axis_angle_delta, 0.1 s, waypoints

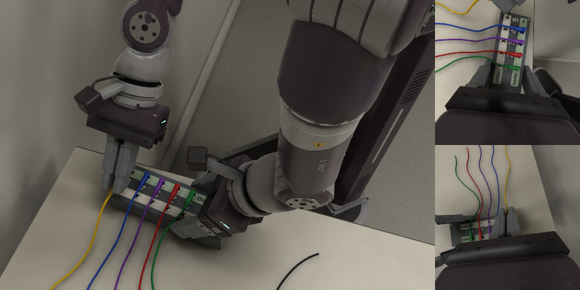R 485 167 874, 43 39 -81, 67 -74 0, 7. L 394 230 833, 41 -45 -79, -74 -67 -1, 65. Camera 533 537 1460, -29 -51 -81, -90 43 5

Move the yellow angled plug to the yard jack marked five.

right position: -1.2 -1.5 0.2; rotation: -0.57 0.65 0.51 0.6; gripper: 0.0
left position: 0.0 0.0 -0.4; rotation: -0.74 -0.03 0.67 0.7; gripper: 5.5
